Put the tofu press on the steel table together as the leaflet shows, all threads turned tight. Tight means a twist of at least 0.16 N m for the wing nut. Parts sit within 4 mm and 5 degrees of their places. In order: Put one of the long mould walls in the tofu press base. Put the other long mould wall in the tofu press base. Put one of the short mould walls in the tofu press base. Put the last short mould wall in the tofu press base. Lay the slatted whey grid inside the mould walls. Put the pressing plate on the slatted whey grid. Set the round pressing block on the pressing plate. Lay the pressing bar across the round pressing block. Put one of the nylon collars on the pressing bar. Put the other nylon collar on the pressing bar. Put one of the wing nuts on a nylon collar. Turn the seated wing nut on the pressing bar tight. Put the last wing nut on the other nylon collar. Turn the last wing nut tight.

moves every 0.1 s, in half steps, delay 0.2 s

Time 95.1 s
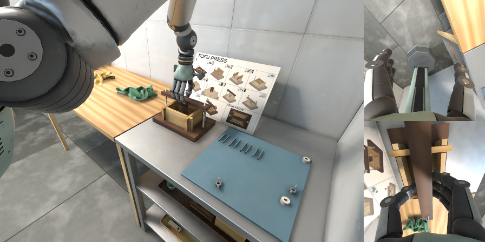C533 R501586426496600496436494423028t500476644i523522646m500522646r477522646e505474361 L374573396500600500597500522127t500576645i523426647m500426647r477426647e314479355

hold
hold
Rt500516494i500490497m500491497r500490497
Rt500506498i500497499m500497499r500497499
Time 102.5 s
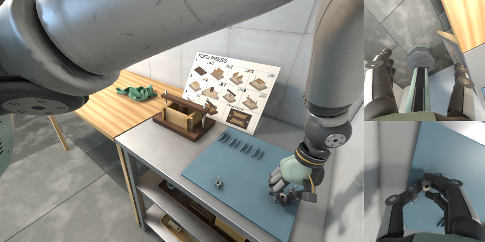C533 R570611325496600501404496529016t500487642i523507643m500520647r477507643e530483291 L374573396500600500597500522127t500576645i523426647m500426647r477426647e314479356

R441460571500498500500t500505498i500502501m500488496r500502501e495488507
R435462581500498500500t500505499i500502501m500488497r500502501
R431464587500496500500t500503499i500503501m500489497r500503501
R430466588t500502499m500490497
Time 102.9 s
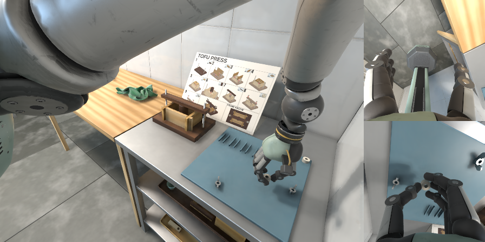C533 R559603338496600500404496527016t500485644i523508644m500519647r477508644e529479291 L374573396500600500597500522127t500576645i523426647m500426647r477426647e314479356

R430466588501498502500t500502499i500503501m500491497r500503501
R430464588501498502500t500502499
R428466589500496500500m500490497
R428466589t500504499
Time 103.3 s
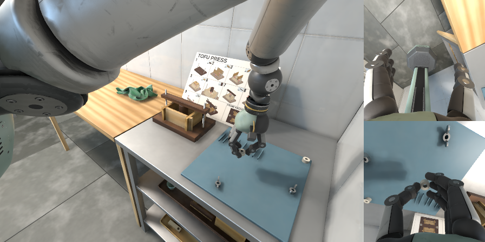C533 R545596357496600500403496525017t500483645i523511645m500518647r477511645e529479297 L374573396500600500597500522127t500576645i523426647m500426647r477426647e314479356

R428466586501498502500t500506498i500499500r500499500
R428464589501498502500t500507498
R430464588500496500500m500491497
R435468581e505534576
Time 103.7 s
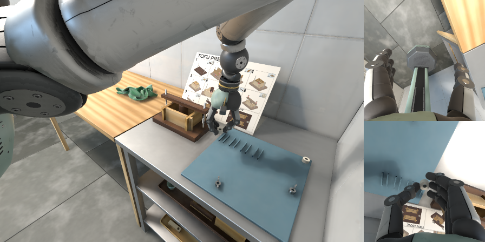C533 R530588377496600500403496523017t500482645i523512645m500517647r477512645e532483308 L374573396500600500597500522127t500576645i523426647m500426647r477426647e314479356

R440472575t500505498m500492497
R446474564501498502500t500504499i500501500r500501500
R456478551
R467480539502498499500t500503499e491514546
